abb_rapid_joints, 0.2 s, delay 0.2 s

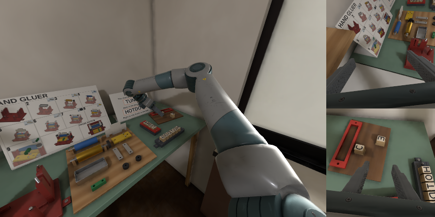R joints 119 34 -127 84 -94 103 130, 675 -445 87, -3 -66 -75, -100 3 1, 56. L joints 101 63 -54 87 -65 92 -24, 611 372 324, 42 -61 -67, -86 -51 -7, 128. Torso joints 458. Base. Head -38 25. Camera 128 -56 435, 71 -55 -43, -61 -79 0
T_ROB_R: MoveAbsJ [119.2,33.9,-126.8,83.9,-94.1,102.9,130.5], vmax, fine, tool0;
T_ROB_R: g_MoveTo 55.8;
T_ROB_L: MoveAbsJ [101.5,63.0,-53.9,87.4,-65.2,91.7,-24.4], vmax, fine, tool0;
T_ROB_L: g_MoveTo 128.0;
Set_torso [457.6];
Set_base [0.0,0.0,0.0];
Set_head [-37.8,25.1];

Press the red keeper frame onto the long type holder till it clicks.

T_ROB_R: MoveAbsJ [110.8,26.5,-126.9,54.8,-96.8,98.1,114.7], vmax, fine, tool0;
T_ROB_L: MoveAbsJ [101.5,63.1,-53.9,87.4,-65.2,91.7,-24.5], vmax, fine, tool0;
